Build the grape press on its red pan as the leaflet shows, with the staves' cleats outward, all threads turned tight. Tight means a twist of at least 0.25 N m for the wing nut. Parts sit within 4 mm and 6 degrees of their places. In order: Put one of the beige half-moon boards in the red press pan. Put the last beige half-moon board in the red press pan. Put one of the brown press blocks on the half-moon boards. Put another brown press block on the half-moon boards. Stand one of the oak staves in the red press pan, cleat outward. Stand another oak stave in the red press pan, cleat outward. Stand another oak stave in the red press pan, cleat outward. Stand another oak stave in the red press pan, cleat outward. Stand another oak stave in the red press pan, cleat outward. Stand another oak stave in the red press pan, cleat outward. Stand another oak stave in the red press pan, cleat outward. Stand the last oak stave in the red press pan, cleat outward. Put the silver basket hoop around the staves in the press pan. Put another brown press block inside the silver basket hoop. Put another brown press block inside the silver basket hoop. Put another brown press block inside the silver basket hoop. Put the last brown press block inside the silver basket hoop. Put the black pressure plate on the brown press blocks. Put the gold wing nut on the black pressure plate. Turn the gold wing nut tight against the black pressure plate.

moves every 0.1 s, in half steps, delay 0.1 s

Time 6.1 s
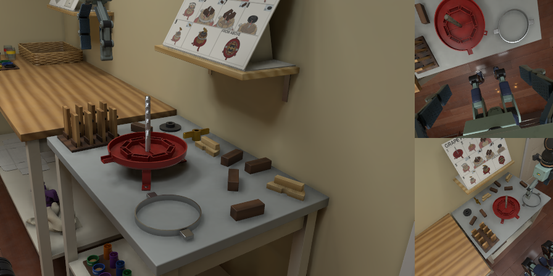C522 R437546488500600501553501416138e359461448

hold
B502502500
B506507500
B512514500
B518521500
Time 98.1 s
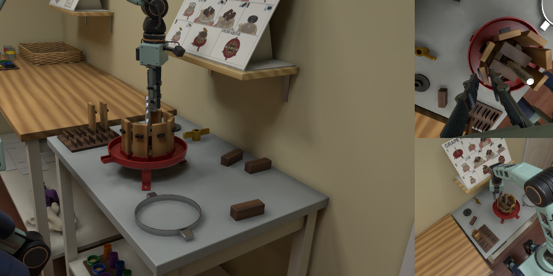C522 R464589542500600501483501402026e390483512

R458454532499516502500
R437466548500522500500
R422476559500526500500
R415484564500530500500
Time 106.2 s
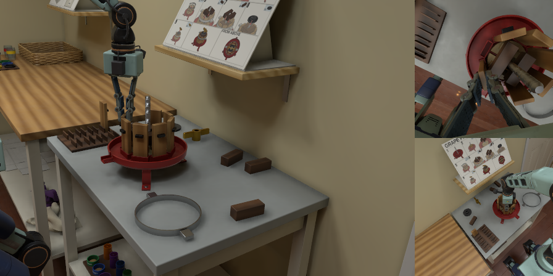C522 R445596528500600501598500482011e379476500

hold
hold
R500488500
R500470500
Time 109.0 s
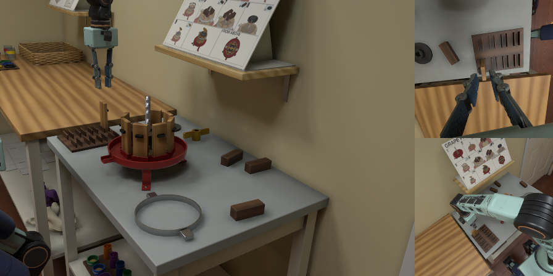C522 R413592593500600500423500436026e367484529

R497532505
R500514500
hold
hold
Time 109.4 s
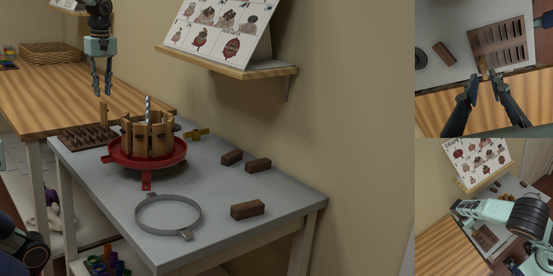C522 R412597595499600501420500440026e368485531

hold
R499520502
R499542502500502500500
R500550500
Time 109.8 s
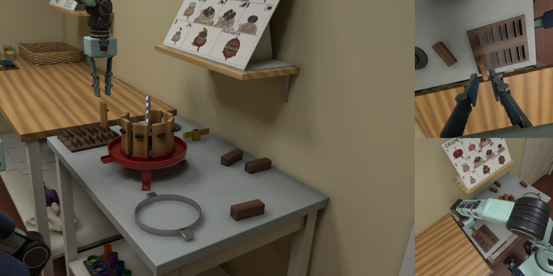C522 R412598595499600501420500440026e368486531

R500544500
R500532500
R500518500
hold
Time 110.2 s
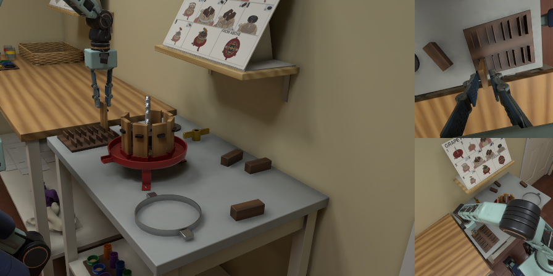C522 R412609595499600501419500441026e370489536

hold
R500500500500500500474
hold
hold
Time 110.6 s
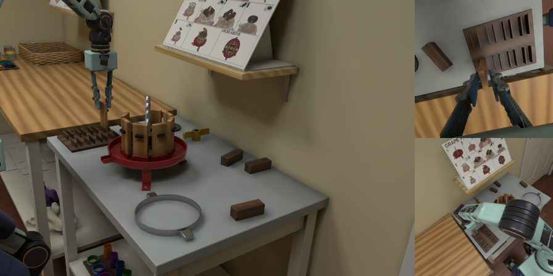C522 R412609595499600501419500441020e370489536

hold
hold
hold
hold
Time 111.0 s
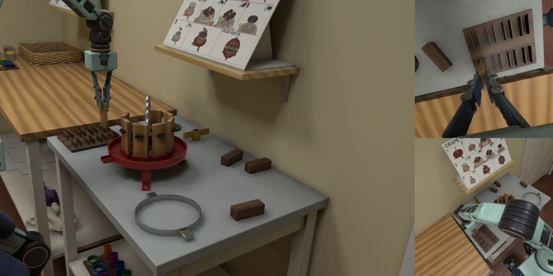C522 R412609595499600501419500441011e370489536

hold
R500480500
R501460498
R506450492500494500500
R513452484500486500500
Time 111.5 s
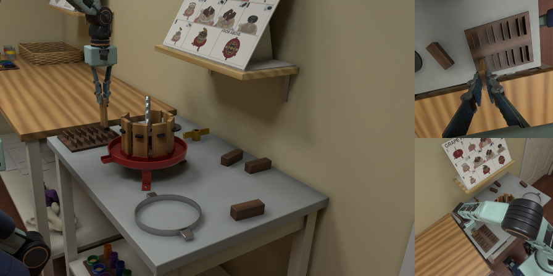C522 R412602594499600501421500439011e369486532

R523450469500474500500
R531448453500462500500
R539454442500454500500
R543462439500450500500
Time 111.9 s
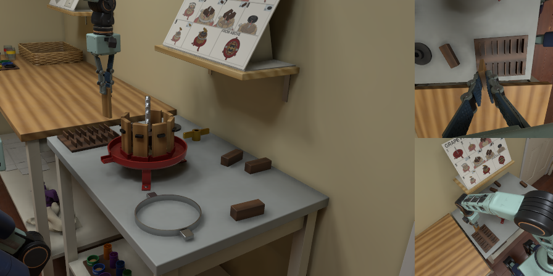C522 R418592586500600502436501423011e370482525

R545468435497448501500
R545472435497448501500
R547476436500448500500
R545480435500448500500
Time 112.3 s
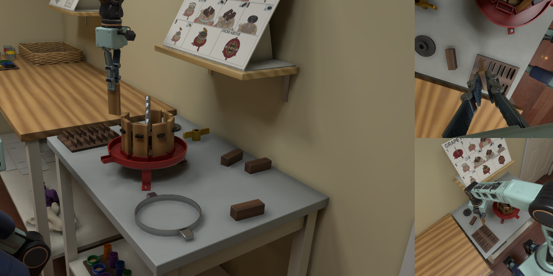C522 R429585570499600502476501403011e373478513

R546482434498446499500
R548484435498446499500
R548488435500446500500
R547494432500446500500
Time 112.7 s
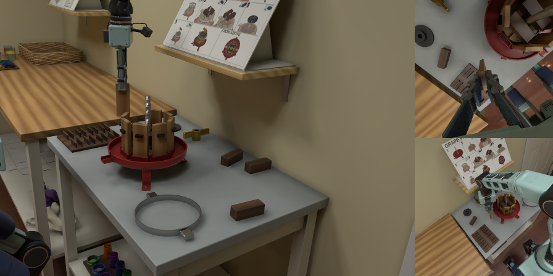C522 R440581556499600501517502401011e375476507

R547502432498448499500
R544510437498452499500
R538522448498460499500
R530532459498470499500
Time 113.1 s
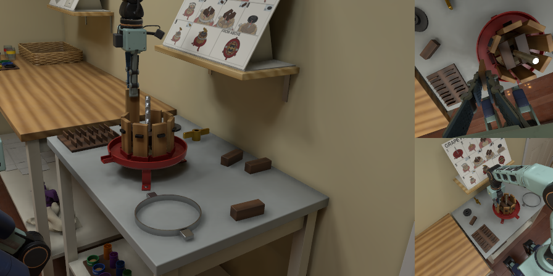C522 R450583542499600501551501414011e379477504

R516538477498482499500
R507536490
R504522497499498497500
hold
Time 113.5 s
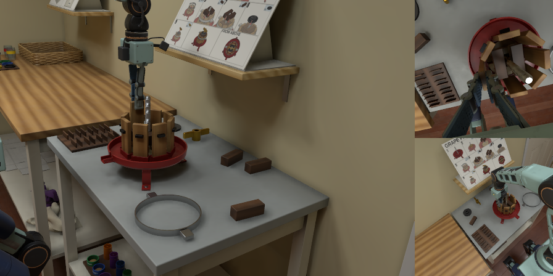C522 R452591539500600500558500418011e383478505

hold
hold
R500504500
R500508500500502500500
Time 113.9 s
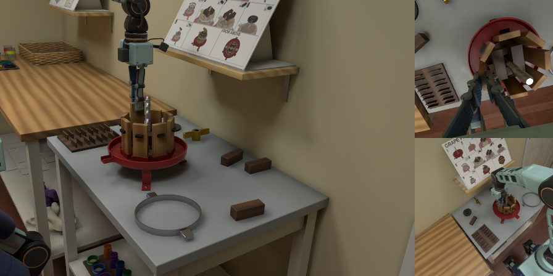C522 R452591539500600500558500418011e383478505

R500510500
R500510500
R500518500
R500526500
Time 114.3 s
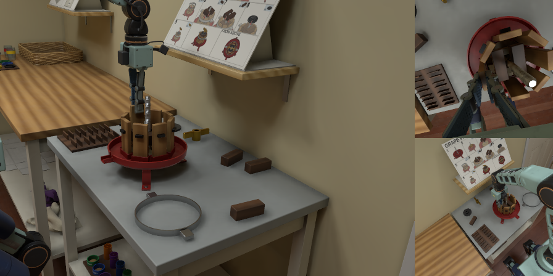C522 R452594539500600500557500418011e384479506

R500522500
R500512500
hold
hold
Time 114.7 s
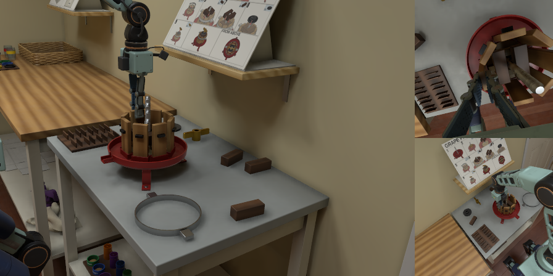C522 R452596539500600500557500418011e385479507

R500504500499500502515
hold
hold
hold
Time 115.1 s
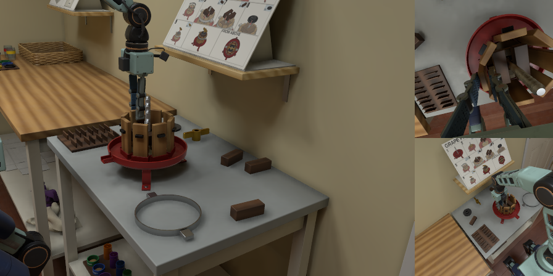C522 R452597539500600500557500418026e385480507

R500496500
R500478500
R498458499
R495446493501506498500
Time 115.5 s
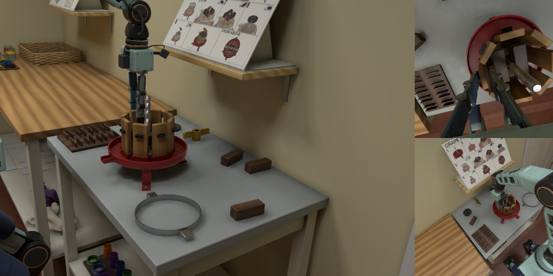C522 R452594539500600500557500418026e385479507

R493444483501514498500
R489450460502526501500
R489458438502540501500
R499472420503552499500
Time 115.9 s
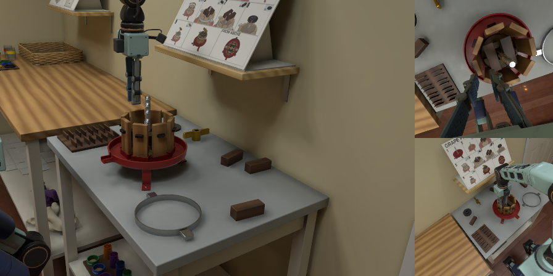C522 R450581530501600501540501408026e376475499

R510486415503556499507
R520498414501556498500
R526506412500556500510
R531516415502556501500
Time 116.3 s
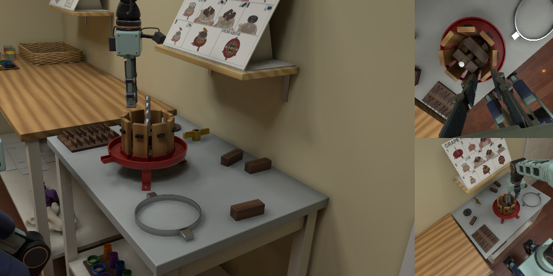C522 R453580514502600502503502400035e374474494

R535524419502556501505
R536534422500556500500
R535544428500556500505
R534556439500554500500e554522521
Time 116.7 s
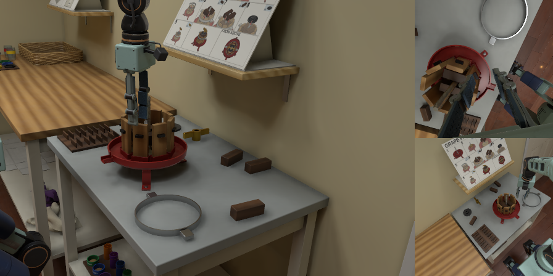C522 R462587494502600503456504410047e383476495

R532570447499554502500
R527582460497550501500
R525592466497546501500
R519596476497540501500
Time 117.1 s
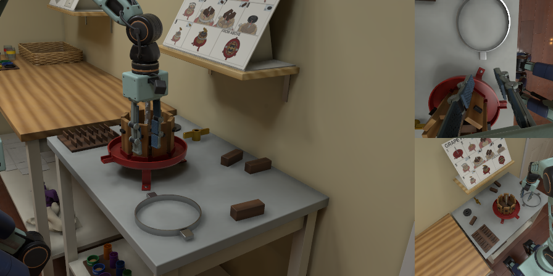C522 R468605484501600502425502434047e399484500

R515592485497530501500
R508576493498518499500
R505554498501508498500
R500528500
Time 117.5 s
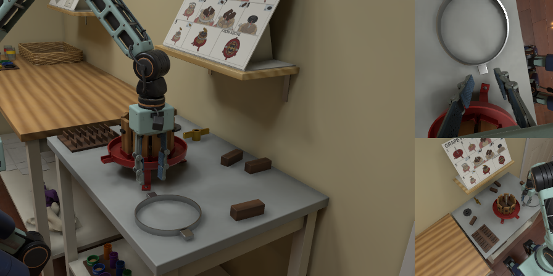C522 R471622482500600501415501447047e410492502

hold
hold
hold
R502514501
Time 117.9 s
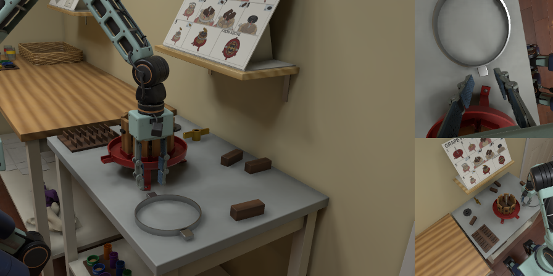C522 R471623482501600501415501447047e410493502

R502530501498500499500
R500538500
R497536501
R500524500
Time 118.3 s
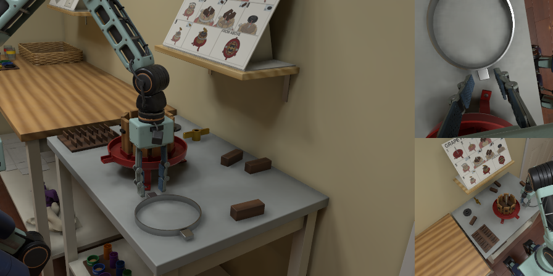C522 R471630482501600500415501447047e414496503

R500514500
hold
hold
R500500500
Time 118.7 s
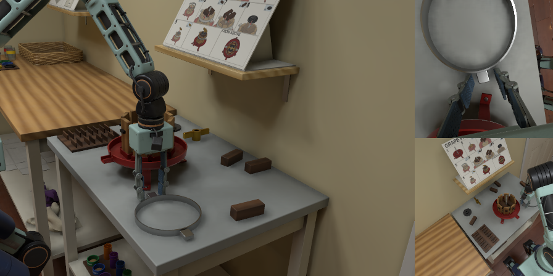C522 R471632482501600500415501447047e415497502

R500500500500500500460
R500500500500500500460
R500500500500500500460
R500500500500500500461
hold
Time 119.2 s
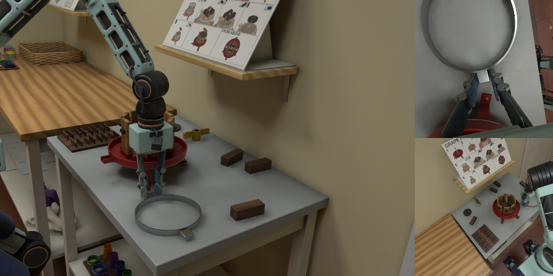C522 R471632482501600500415501447023e415497502

hold
hold
hold
R501484498507500504500
R505466496517500511500
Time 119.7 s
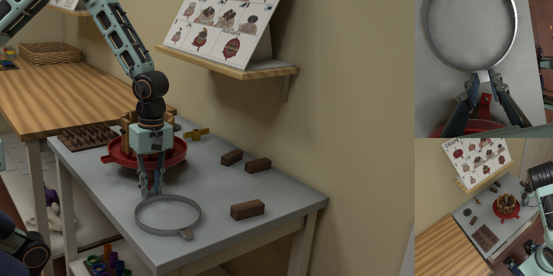C522 R471632482501600501415501447023e415497501

R508446489526500516500
R510434485531500518500
R514424478535500520500
R518424473536500521500
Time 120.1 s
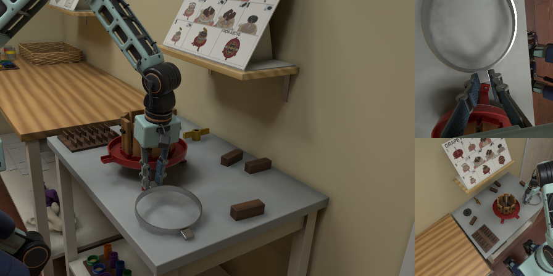C522 R472619479487597522415501447023e418498488

R519434472533500519500
R516444474526500516500
R511442488
R503434504502500501500
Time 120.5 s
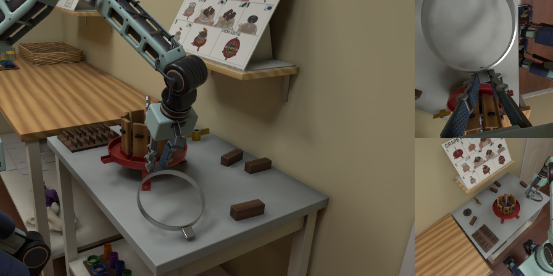C522 R476605474474587543415501447023e423503478

R491424529
R487418552500498500500
R479416570
R473424578500498500500
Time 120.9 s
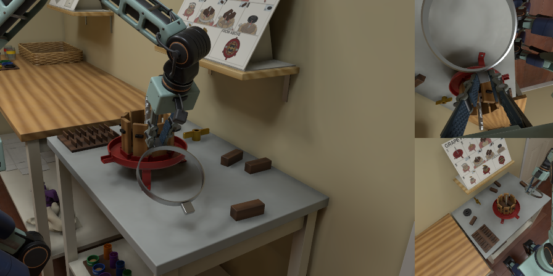C522 R474588482474587543415501447023e415494483

R470430584500496500500
R470432588
R468436592500496500500
R467438593
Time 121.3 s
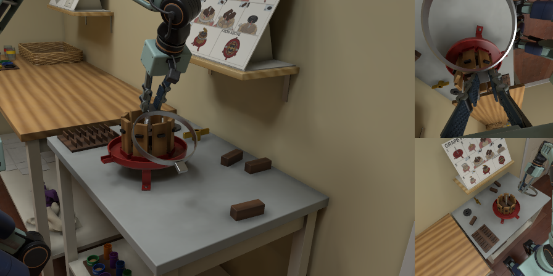C522 R468575498473587542416501445023e406487488

R466442595
R466450595500498500500
R468462592500496500500
R471474586
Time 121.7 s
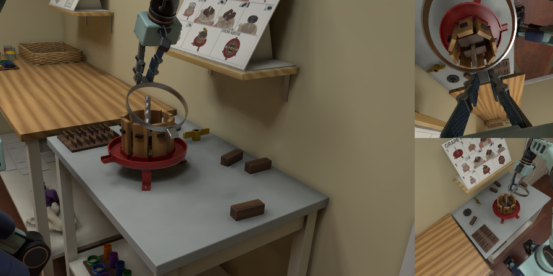C522 R459562522472587542417500444023e393480494

R477494567503498499500
R482514547
R491528527
R497532510498500499500
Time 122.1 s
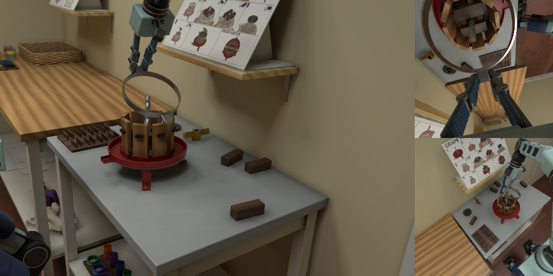C522 R454562535471586542418501442023e390479496

R499522502
hold
hold
hold
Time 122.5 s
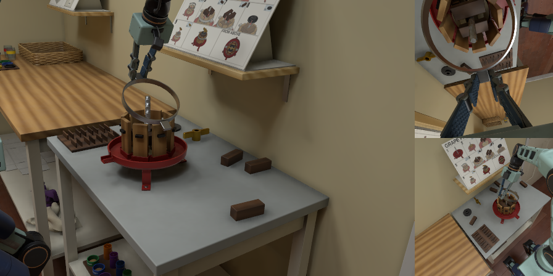C522 R454566536471586542418501442023e391480497

R500514500
R499528502
R498532504
R497530505496500498500
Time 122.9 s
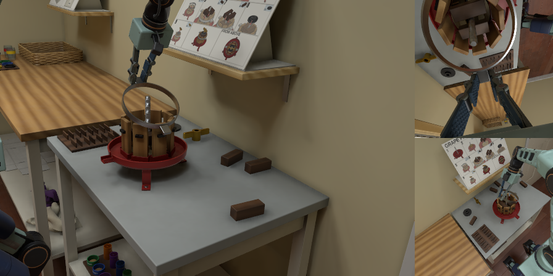C522 R454570536471586542418501442023e392480497

R492534511489500492500
R485538519481500485500
R484536523477500484500
R485534519477500484500
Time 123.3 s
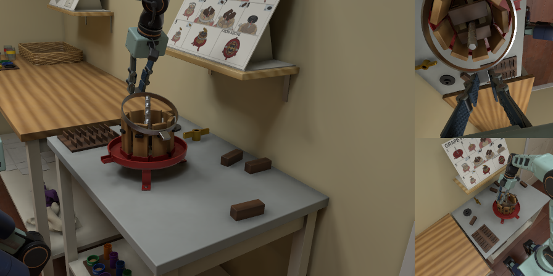C522 R451579540478592532418501442023e388479500

R490532515479500484500
R491530513481500485500
R492528511482500486500
R494526508484500487500
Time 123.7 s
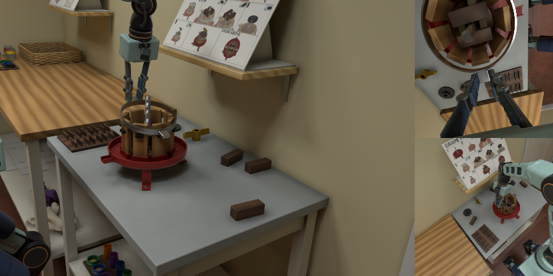C522 R449587543489598518418501443023e384478504

R495526506485500490500
R497524505485500490500
R498526504483500489500
R497526501486500488500
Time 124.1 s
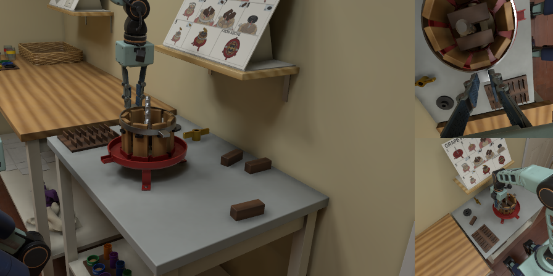C522 R448593545496600506418500443023e382479507

R498522499489500492500
R498518499490500493500
R502510501
hold
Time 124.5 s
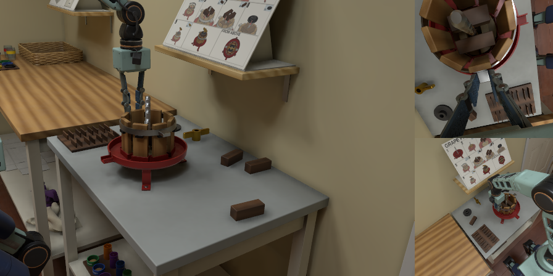C522 R448597545502600499418501443023e382479510

hold
hold
hold
hold
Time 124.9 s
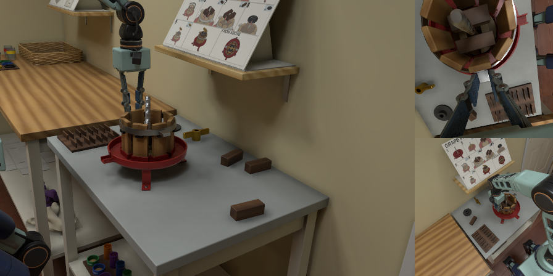C522 R448597545501600500418501443023e382479510

R500504500500500500512
hold
hold
hold
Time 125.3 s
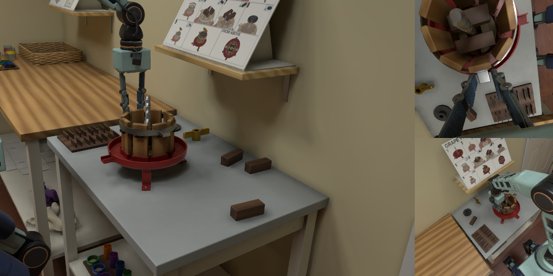C522 R448597545501600500418501443035e382479510

R500488500
R500470500
R498460504500494500500
R498462512500486500500
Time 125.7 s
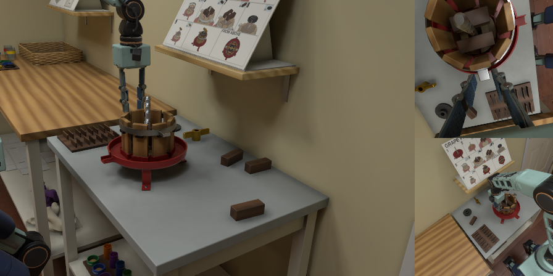C522 R448592545502600500419501441035e380478508

R494472529502472501500
R493484544503456499500
R491498552504446497509
R492510559505438496500
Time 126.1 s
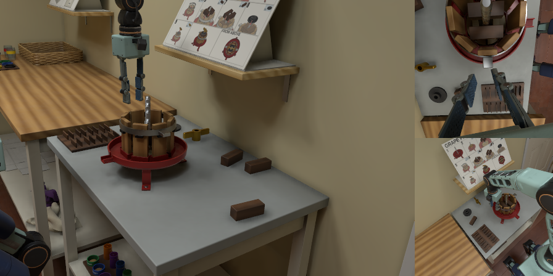C522 R446588553502600502440503420036e379478509

R492516559505436496525
R492520559503436495500
R492524559503436495522
R494528560503436495500
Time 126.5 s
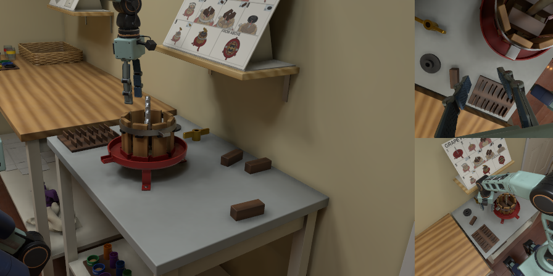C522 R444592567504600506486507401066e382480513

R496532556504436493525
R496532556502436492500
R494534555502438492524
R494538555503436490500
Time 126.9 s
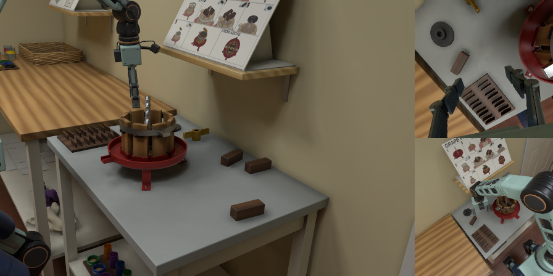C522 R443599579506599510535507407097e387484518

R497542553503438490511
R496544555501440489500
R498550551501446489500
R498554546502452492500
